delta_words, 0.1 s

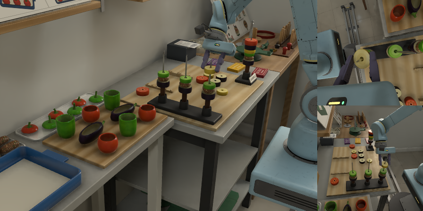R 164 432 1172, -32 79 -52, -85 1 53, 38. Camera 636, 1 45 90, 100 -2 0

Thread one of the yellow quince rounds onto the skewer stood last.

R down 28 tipaway 0 close 2
